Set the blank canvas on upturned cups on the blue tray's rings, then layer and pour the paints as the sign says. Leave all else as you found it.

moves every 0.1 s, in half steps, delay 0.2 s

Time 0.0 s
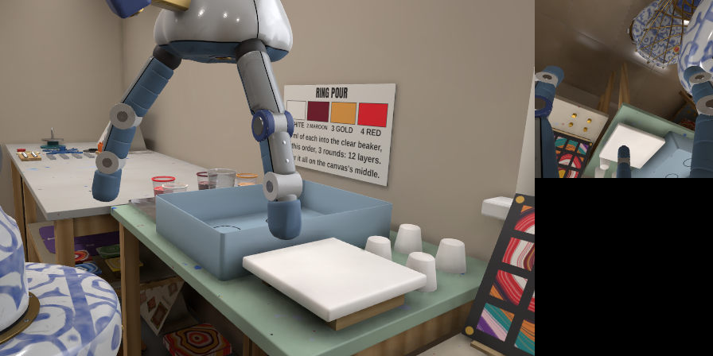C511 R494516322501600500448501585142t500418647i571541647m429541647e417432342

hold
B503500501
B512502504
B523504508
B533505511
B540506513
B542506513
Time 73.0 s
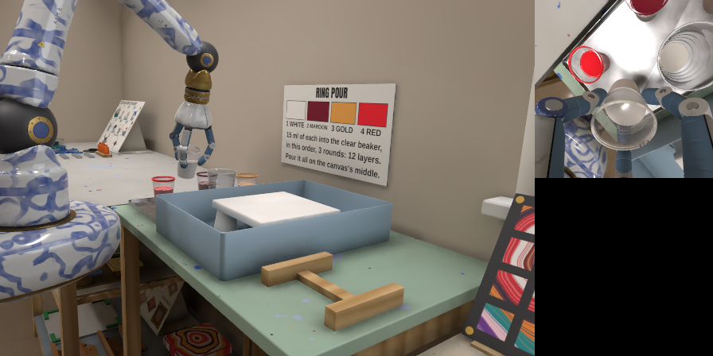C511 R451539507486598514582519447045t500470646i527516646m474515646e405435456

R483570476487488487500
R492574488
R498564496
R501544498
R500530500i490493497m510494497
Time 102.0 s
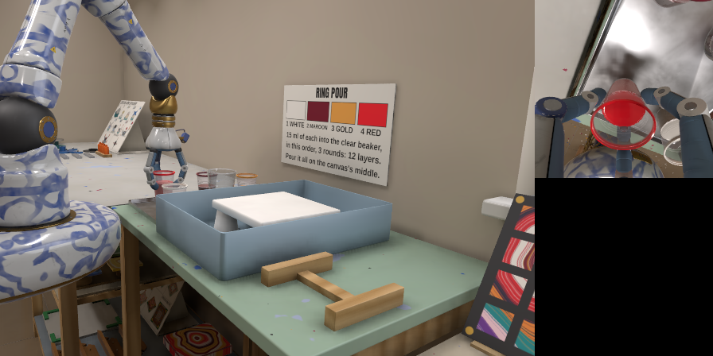C511 R434555520500600501556501417045t500469646i526515646m473515646e400439469

R553456517528500520500
R559474517531500522500
R563486518534500522500
R563490518535500521500
R563490518534500522500e554522523
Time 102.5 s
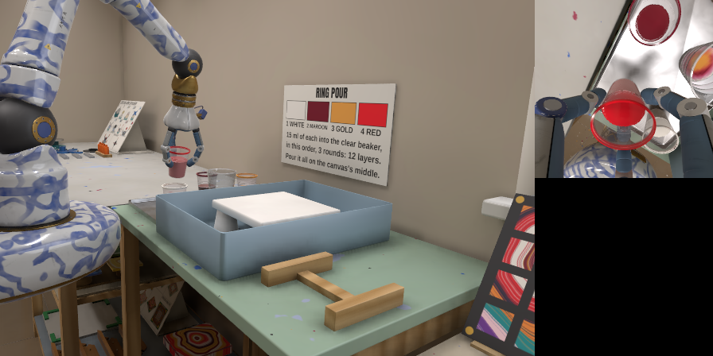C511 R444541524486597520555524420045t500469646i526515646m473515646e405437462

R563490518535500523500
R560490518536500522500
R556492514535500521500
R538496507534500522500
R517500501534500522500
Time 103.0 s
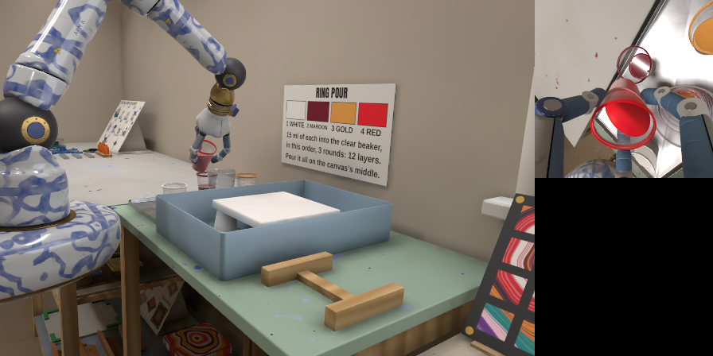C511 R460538529467582547546557432045t500469646i526515646m473515646e420443467

R505502497530500520500
R501502496526500519500
R503500497520500514500
R503500497514500509500
R500500497506500505500
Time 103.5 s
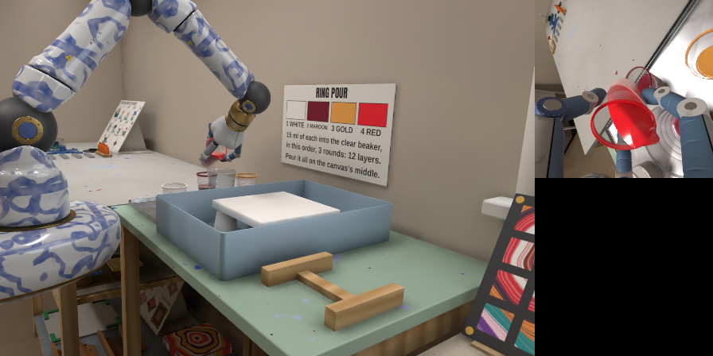C511 R465538530454559566534581452045t500469646i526516646m473515646e434450467

hold
hold
hold
hold
hold
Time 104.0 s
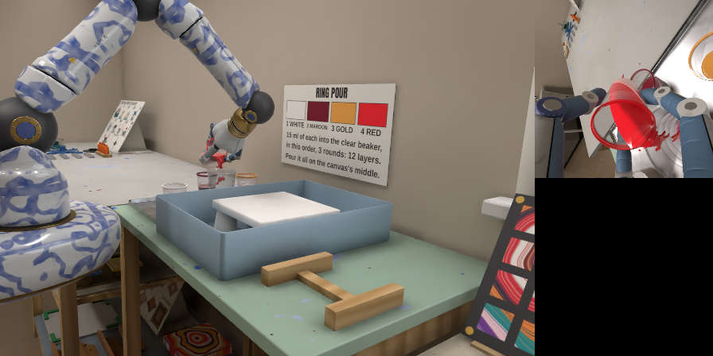C511 R465538530452553570530585457045t500469646i526516646m473516646e437452466

hold
hold
hold
hold
R500498500497500497500
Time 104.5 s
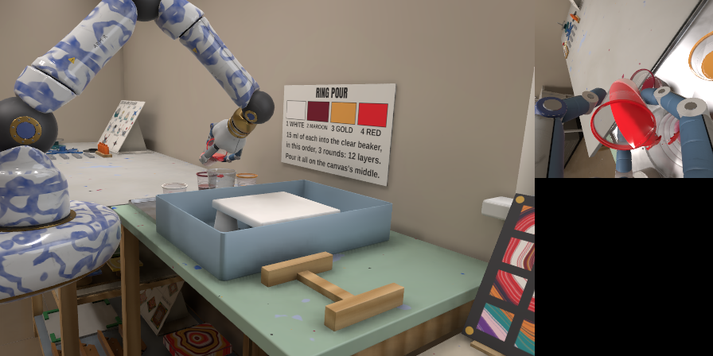C511 R465538530452553570530585457045t500469646i526516646m473516646e437452466

R499498502492500494500
R497498503485500490500
R495500503479500485500
R495498503472500480500
R489498501468500479500
